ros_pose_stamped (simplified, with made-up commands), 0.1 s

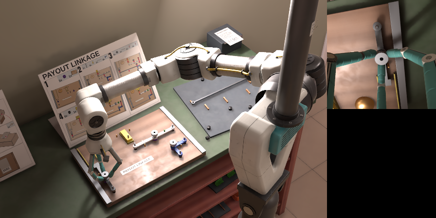R 515 156 57, -1 0 -100, 83 55 0, 19, tips 0 -16 199, 14 8 200, -14 8 199. Base. Camera -371 800 1395, 49 -53 -70, -76 -65 -4
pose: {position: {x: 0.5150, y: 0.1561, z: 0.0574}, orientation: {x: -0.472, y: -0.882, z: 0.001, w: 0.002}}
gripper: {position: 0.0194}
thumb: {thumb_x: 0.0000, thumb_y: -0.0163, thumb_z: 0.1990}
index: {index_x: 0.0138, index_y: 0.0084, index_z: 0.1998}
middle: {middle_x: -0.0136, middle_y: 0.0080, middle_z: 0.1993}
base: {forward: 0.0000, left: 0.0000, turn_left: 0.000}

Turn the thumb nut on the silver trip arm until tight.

pose: {position: {x: 0.5142, y: 0.1565, z: 0.0575}, orientation: {x: -0.487, y: -0.873, z: 0.001, w: 0.003}}
gripper: {position: 0.0044}
thumb: {thumb_x: 0.0000, thumb_y: -0.0068, thumb_z: 0.1963}
index: {index_x: -0.0008, index_y: -0.0004, index_z: 0.1941}
middle: {middle_x: 0.0000, middle_y: 0.0002, middle_z: 0.1946}
